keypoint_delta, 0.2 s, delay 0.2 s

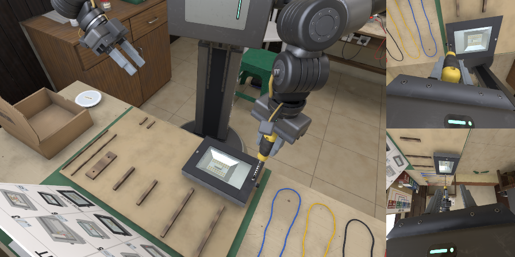R -144 344 539, 66 70 -27, 24 14 96, 44. L 191 436 349, 0 100 0, -63 0 78, 32. Base. Camera 651, 2 74 68, 100 -3 0

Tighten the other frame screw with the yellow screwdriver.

R500500500 L500499501512500457488500540 B500500500
